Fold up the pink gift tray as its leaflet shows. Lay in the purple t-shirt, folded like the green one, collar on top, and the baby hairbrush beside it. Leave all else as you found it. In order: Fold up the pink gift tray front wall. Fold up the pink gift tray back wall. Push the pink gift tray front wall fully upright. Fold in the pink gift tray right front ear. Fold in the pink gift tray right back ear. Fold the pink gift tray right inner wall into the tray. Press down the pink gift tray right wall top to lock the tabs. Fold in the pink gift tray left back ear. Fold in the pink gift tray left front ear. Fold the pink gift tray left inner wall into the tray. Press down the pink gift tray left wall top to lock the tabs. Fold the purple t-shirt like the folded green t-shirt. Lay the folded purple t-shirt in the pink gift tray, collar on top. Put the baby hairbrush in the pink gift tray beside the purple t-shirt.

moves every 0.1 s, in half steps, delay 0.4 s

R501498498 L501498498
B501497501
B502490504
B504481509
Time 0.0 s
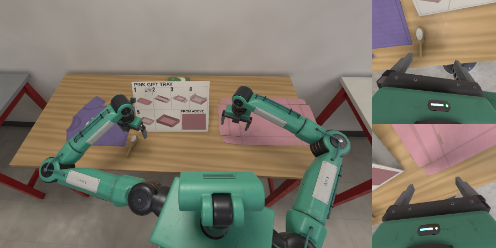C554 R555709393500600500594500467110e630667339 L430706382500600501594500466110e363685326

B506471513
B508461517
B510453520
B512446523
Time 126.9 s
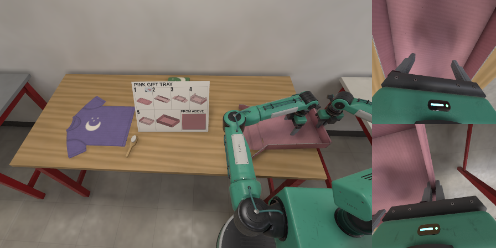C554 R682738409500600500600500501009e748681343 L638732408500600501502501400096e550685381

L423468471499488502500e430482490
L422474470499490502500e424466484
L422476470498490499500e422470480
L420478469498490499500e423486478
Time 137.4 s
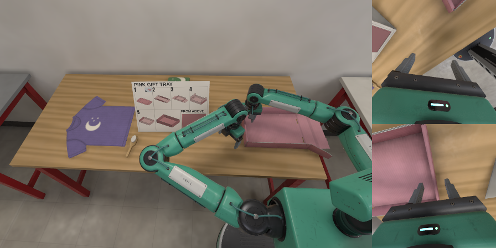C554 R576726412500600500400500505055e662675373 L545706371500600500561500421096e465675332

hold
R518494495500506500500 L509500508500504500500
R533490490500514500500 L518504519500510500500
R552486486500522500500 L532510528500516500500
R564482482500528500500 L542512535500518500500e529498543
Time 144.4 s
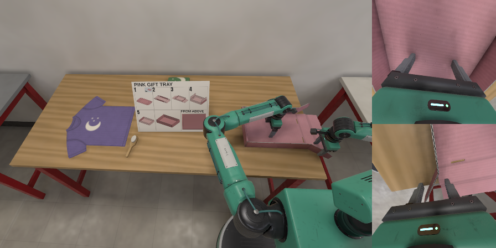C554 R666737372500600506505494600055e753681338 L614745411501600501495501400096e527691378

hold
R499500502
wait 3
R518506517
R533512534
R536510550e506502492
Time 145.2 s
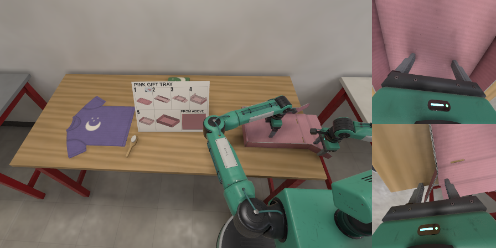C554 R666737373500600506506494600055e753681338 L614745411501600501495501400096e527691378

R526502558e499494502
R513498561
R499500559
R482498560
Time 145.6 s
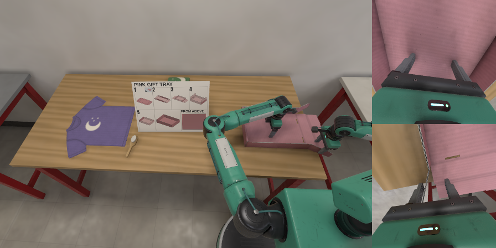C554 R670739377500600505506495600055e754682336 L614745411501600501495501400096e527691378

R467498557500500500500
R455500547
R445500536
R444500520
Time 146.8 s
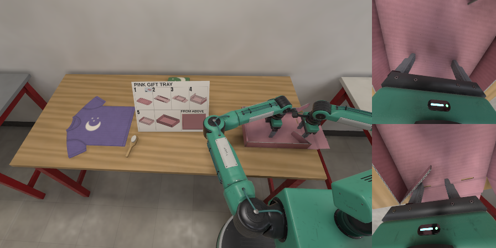C554 R652739399500600505506495600055e736681354 L614745411501600501495501400096e527691378

R498500496
hold
hold
hold
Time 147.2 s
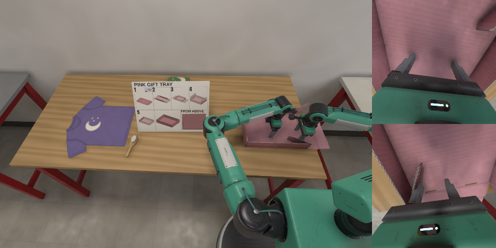C554 R648739396500600505506495600055e734681356 L614745411501600501495501400096e527691378

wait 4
R517500511
R535500523
R549500523
R555500515
R557500501
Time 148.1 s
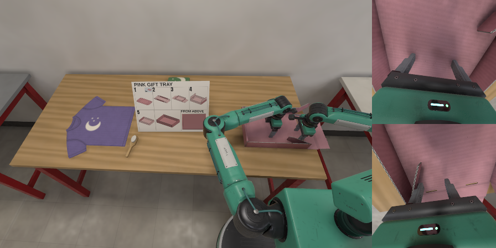C554 R648739396500600505506495600055e733681356 L614745411501600501495501400096e527691378

R556500491e536494467
R550494483
R541482481
R533460505
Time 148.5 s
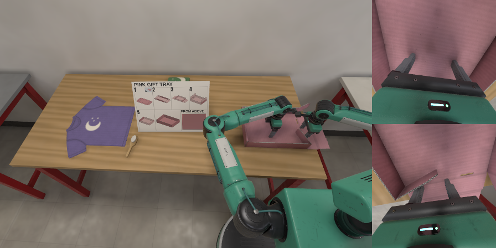C554 R659739400500600505506495600055e739682352 L614745411501600501495501400096e527691378

R523446537
R513446564498500499500
R505456575496500499500
R500472579493500500500
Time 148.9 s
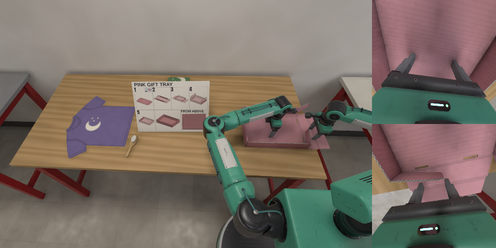C554 R669737397500600505506495600055e747681344 L614745411501600501495501400096e527692378

R500486577493500500500e454492541
R498496575493500500500e448490542 L499528497
R498498575493500500500
R495500576493500500500
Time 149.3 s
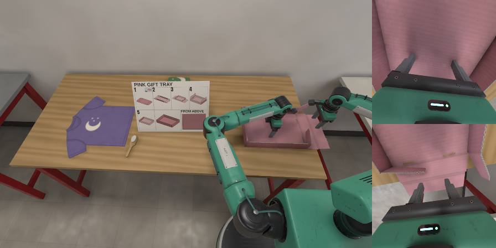C554 R672726410500600503506497600055e744677347 L614745411501600501495501400096e527692378

R495502576496500499500
R495520569498500499500
R495538559 L499526497
R497558534500500500500
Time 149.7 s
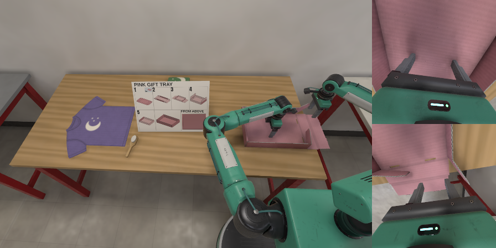C554 R671725426500600497506503600055e733675356 L614745411501600501495501400096e527691378

R500566512e487528508
R500548500
hold
R500502500
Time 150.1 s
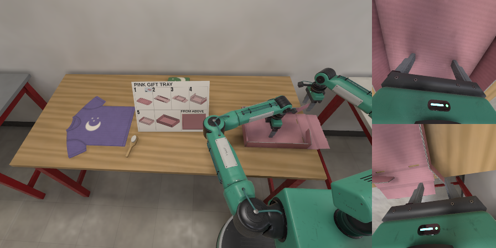C554 R670730440500600494505506600055e721678363 L614745411501600501495501400096e527691378

hold
R502502497
R513506480
R525508462
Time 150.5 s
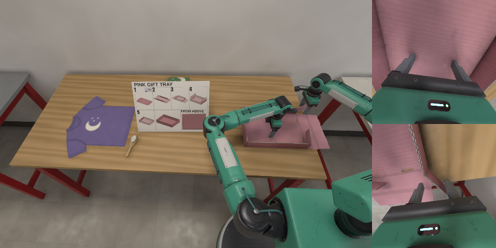C554 R670738441500600495505505600055e720682364 L614745411501600501495501400096e527691378

R525506447
R515502441
R502500439
R490500443e531498478
R474500445e515494488
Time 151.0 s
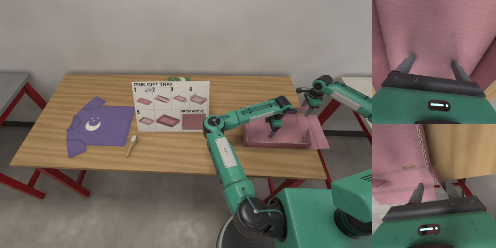C554 R673739437500600495506505600055e725682362 L614745411501600501495501400096e527691378

R461500450
R450500463 L499528497
R443496474
R442500486 L499526497
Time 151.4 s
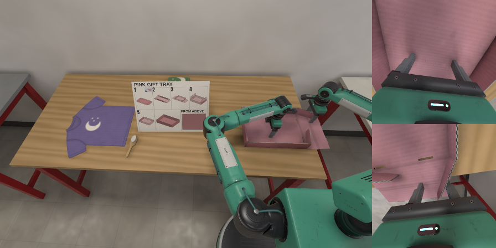C554 R674739424500600495505505600056e734682355 L614745411501600501495501400096e527691378

R446500498
R454500508500500500500
R460500514
R466500518
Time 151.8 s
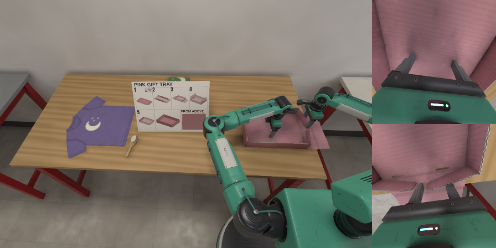C554 R664739416500600495506505600056e734682356 L614745411501600501495501400096e527691378

R471500519e469498518
R479500517e474492514
R486500514e482496510
L499528497
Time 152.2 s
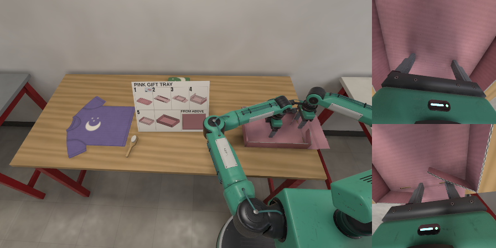C554 R654739417500600495506505600055e727682360 L614745411501600501495501400096e527691378

hold
R500502500
hold
hold
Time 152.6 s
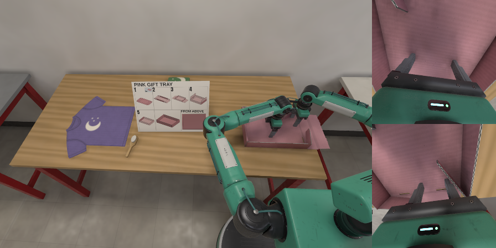C554 R650739420500600495506505600055e721682363 L614745411501600501495501400096e527691378

hold
R516500487
R532500473
R548498471
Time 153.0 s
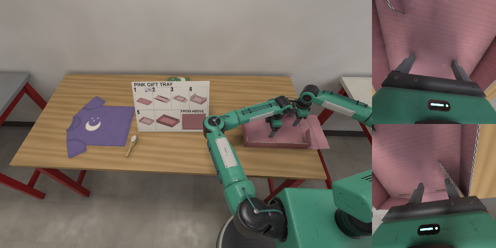C554 R649739420500600495506505600055e721682364 L614745411501600501495501400096e527691378

R552500479
R556500491
R555500503
R553496514
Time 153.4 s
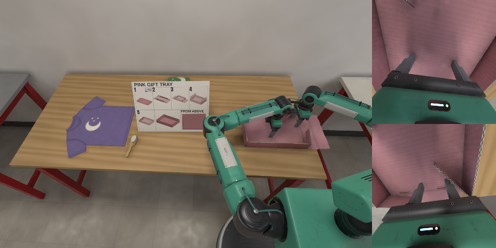C554 R652739418500600495506505600055e725682361 L614745411501600501495501400096e527691378

R551494517500502500500
R555492500502512504500e536496471
R556492480503520509500e554496454
R538494479503516507500
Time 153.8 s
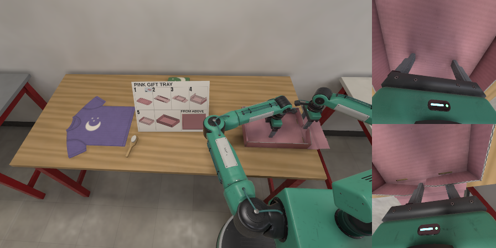C554 R664739415500600495505505600055e734682356 L614745411501600501495501400096e527691378

L499526497
hold
hold
R507500500498506503497
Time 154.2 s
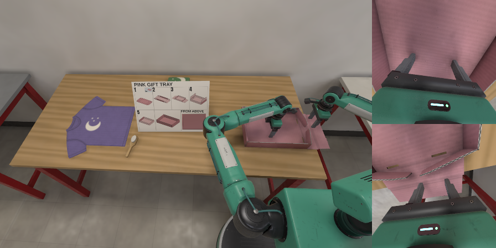C554 R676738416496600497513504599055e742682349 L614745411501600501495501400096e527691378

R517500499497514505500
R530500498497520508500
R534500499498526511500
R537500498497528512500
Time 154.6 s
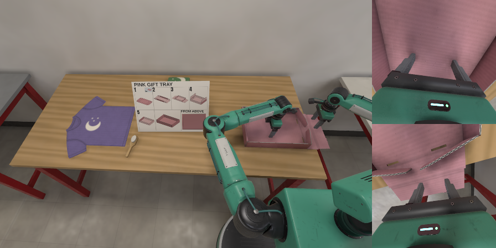C554 R677737415495600497516504599055e744682348 L614745411501600501495501400096e527691378

R537500498495528511500
R534500499495530511500
R532500499496530509500
R529502500496528509500
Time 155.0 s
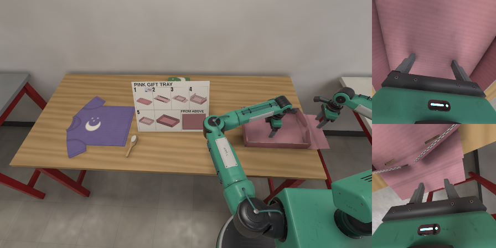C554 R683737414489599496529507595052e748683344 L614745411501600501495501400096e527691378

R527502499495528511500
R526500500497530512500
R522500500497530512500e515498481
R519500500495528511500e514502478
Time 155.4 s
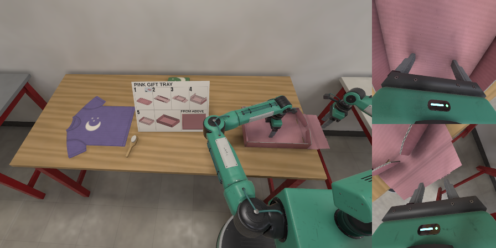C554 R691737414480598496548513587052e753685338 L614745411501600501495501400096e527691378

R516500501495528511500e513506480
R514504497492528512500
R509504497491526513500 L499528497
R509504494488524514500
